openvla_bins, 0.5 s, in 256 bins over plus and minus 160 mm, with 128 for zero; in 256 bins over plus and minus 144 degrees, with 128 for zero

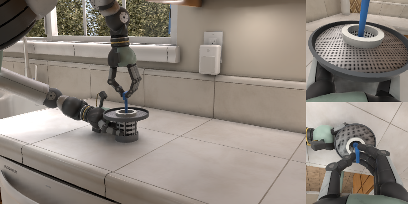R -90 -32 1030, 9 97 21, 98 -5 -21, 4, tips 0 -10 143, 23 10 145, 0 12 146, -23 11 145. L -88 89 1059, 88 30 -37, -44 20 -88, 65, tips 0 47 145, 23 -35 147, 0 -36 146, -23 -40 146. Base. Camera 357, 0 -97 -22

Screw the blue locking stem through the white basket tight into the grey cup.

128 136 128 128 128 128 0 128 128 128 128 128 128 128 128 128 128 128 128 128 128 128 128 128 128 102 128 128 128 128 128 128 128 128 128 128 128 128 128 128 128
